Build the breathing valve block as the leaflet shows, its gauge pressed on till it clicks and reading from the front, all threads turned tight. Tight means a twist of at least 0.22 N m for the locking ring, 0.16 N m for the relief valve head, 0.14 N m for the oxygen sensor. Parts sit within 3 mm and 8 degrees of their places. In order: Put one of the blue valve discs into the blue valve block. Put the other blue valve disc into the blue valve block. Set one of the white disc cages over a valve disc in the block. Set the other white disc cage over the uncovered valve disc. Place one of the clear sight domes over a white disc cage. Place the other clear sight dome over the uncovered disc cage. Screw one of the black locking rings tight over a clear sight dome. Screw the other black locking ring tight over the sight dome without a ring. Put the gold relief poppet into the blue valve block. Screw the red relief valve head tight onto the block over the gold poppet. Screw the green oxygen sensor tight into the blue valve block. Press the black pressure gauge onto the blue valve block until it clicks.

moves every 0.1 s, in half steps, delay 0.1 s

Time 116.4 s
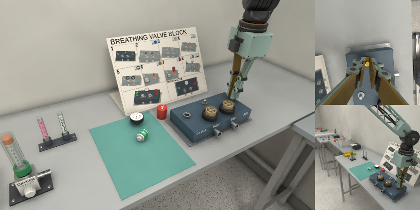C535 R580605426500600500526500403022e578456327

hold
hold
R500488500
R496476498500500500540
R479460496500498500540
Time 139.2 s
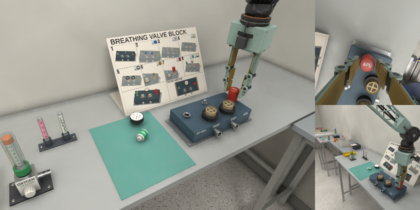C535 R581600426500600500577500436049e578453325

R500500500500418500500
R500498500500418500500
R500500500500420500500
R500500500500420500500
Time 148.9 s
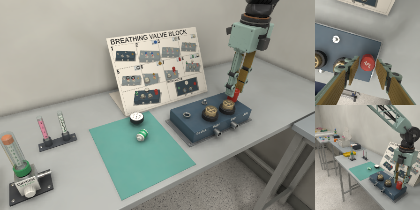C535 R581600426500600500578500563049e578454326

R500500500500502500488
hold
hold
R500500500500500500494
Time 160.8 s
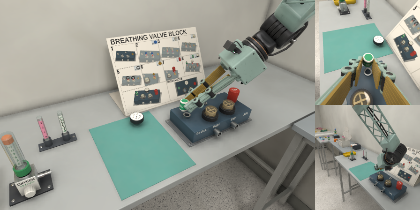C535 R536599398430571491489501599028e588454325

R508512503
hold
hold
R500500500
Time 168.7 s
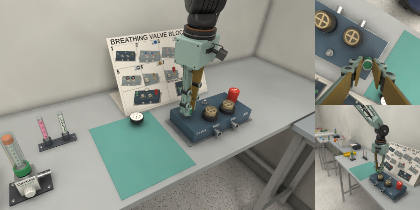C535 R532603398500600500431500428027e551440312

R502502500500516500500
hold
hold
hold
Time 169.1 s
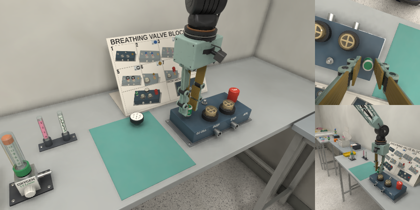C535 R533604398500600500424500436038e551440312

R500500500500478500500
R500500500500446500500
R500500500500424500500
R500500500500418500500
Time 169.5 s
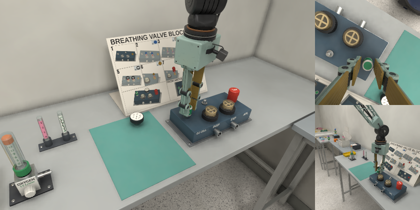C535 R532604398500600500451500413038e551440312

R500500500500420500500
R500500500500420500500
R500500500500420500500
R500500500500420500500
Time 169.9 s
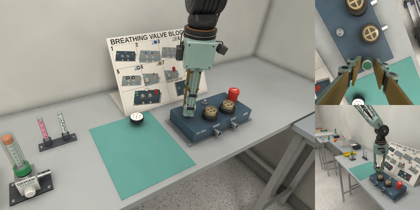C535 R532604398500600500510500400038e551440312

R500500500500420500500
R500500500500418500500
R500500500500418500500
R500500500500420500500
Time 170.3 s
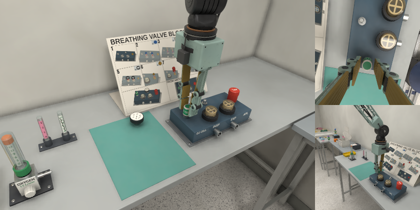C535 R532604398500600500566500425038e551440312

R500500500500420500500
R500500500500420500500
R500500500500418500500
R500500500500420500500
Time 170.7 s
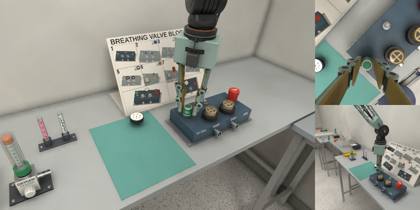C535 R532604398500600500597500477038e551440312

R500500500500420500500
R500500500500420500500
R500500500500420500500
R500500500500418500500
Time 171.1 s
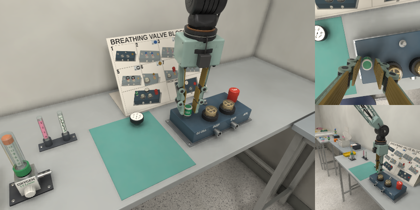C535 R532603398500600500593500537038e551440312

R500500500500418500500
R500500500500420500500
R500500500500420500500
R500500500500420500500
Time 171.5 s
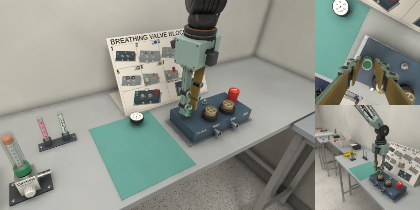C535 R532603398500600500554500584038e551440312

R500500498500420500500
R500500498500418500500
R500500500502418500500
R500500502500420500500
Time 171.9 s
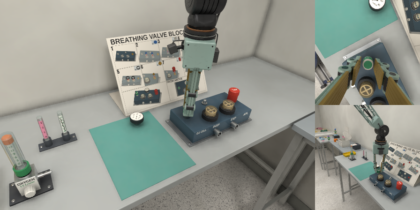C535 R532604398500600500494500600038e551440312

R500498500500420500500
R500500500500420500500
R500500498500420500500
R500500500500420500500
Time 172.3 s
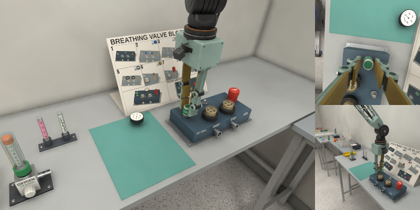C535 R532603398500600500438500578038e551440312

R500500500500422500500
R500500500500432500500
R500500502500448500500
R500500500500466500500
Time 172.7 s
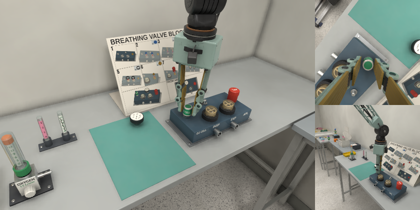C535 R532603398500600500407500537038e551440312

R500500500500480500500
hold
hold
R500500500500500500484
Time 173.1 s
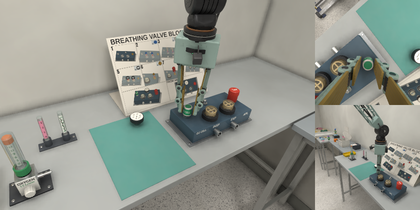C535 R532603398500600500404500529038e550440312

hold
hold
hold
hold
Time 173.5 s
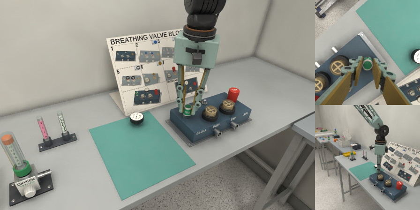C535 R532604398500600500404500529028e550440312

hold
hold
R502498498500502500490
hold
R502498500500500500500
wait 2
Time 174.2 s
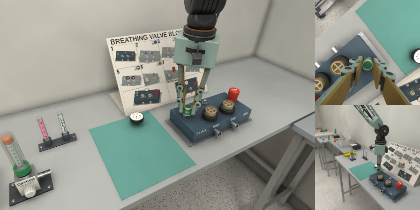C535 R532604398500600500404500529028e550440312

hold
R502498500500534500500
R502498500500568500500
R502498500500582500500
R502498500500582500500
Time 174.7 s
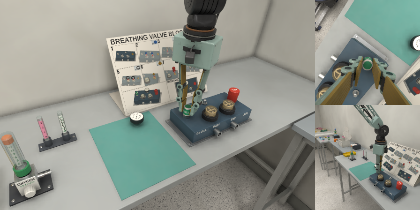C535 R532604398500600500423500564028e550440312

R502498500500582500500
R502498500500582500500
R502498500500582500500
R502498500500582500500
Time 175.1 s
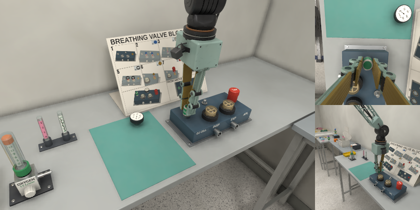C535 R532604398500600500475500597028e550440312

R502498500500582500500
R502498500500582500500
R502498500500584500500
R502498500500584500500
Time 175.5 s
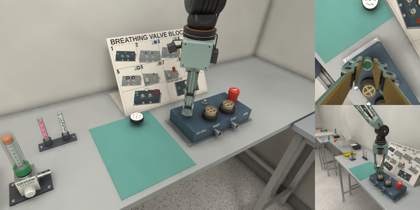C535 R532604398500600500536500593028e551440312

R502498500500582500500
R502498500500582500500
R502498500500582500500
R502498500500582500500
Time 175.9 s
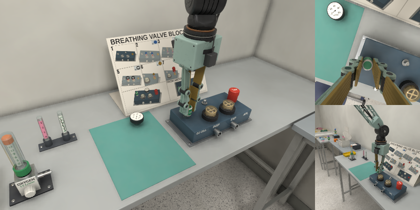C535 R532604398500600500583500555028e551440312

R502498500500582498500
R502498500500582498500
R502498500500582500500
R502498500500582500500
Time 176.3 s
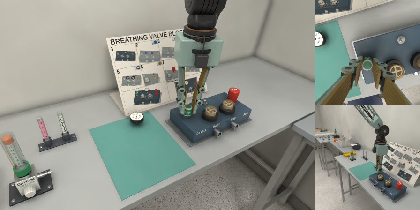C535 R532604398499600500600501496028e551440312

R502498500500582498500
R502498500500582498500
R502498500500582500500
R502498500500580500500
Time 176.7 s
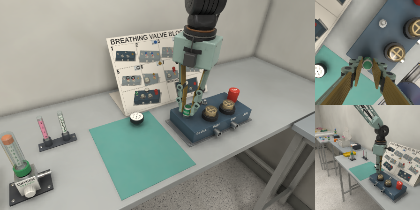C535 R532604398499600500579501439028e551440312

R502498500500582498500
R502498500500582498500
R502498500500580500500
R502498500500580500500
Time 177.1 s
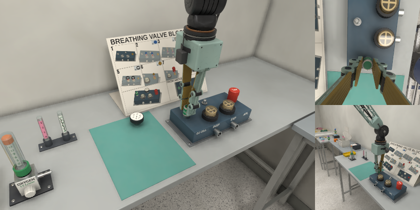C535 R532604398500600500529500404028e551440312

R502498500500582500500
R502498500500582500500
R502498500498582500500
R502498500500582500500
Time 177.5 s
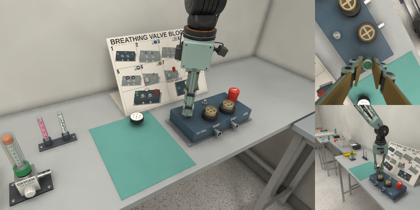C535 R532604398500600500468500405028e551440312

R502498500500574500500
R502498500498564500500
R502498500500546500500
R502498500500528500510
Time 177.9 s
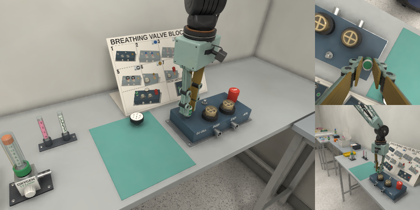C535 R532604398500600501428500430028e550440312

R502498500498516500500
hold
R500500500
hold
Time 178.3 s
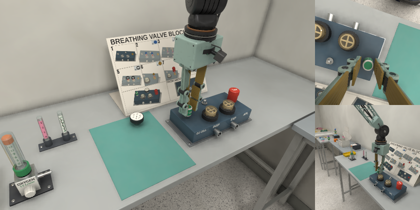C535 R533604398500600500423500436038e551440312

R500500500500478500500
R500500500500444500500
R500500500500424500500
R500500500500420500500
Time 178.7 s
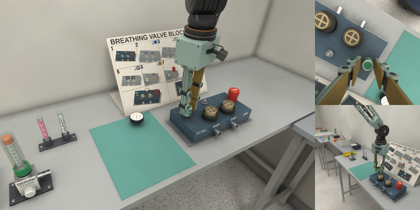C535 R532604398500600500450500413038e551440312

R500500500500420500500
R500500500500418500500
R500500500500418500500
R500500500500420500500
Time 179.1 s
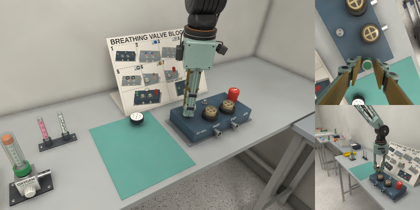C535 R532604398500600500510500401038e551440312

R500500500500420500500
R500500500500420500500
R500500500500420500500
R500500498500418500500
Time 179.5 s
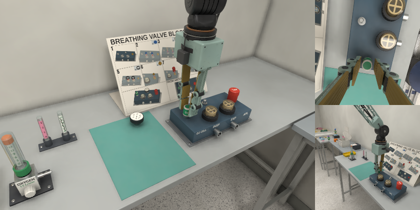C535 R532604398500600500566500425038e551440312

R500500500500418500500
R500500500500420500500
R500500500500420500500
R500500500500420500500
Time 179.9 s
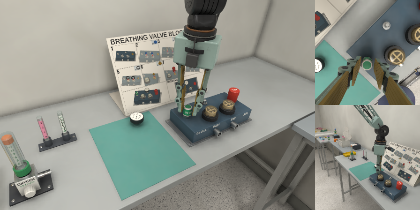C535 R532604398500600500597500477038e551440312

R500500500500420500500
R500500500500418500500
R500500500500418500500
R500500500500420500500
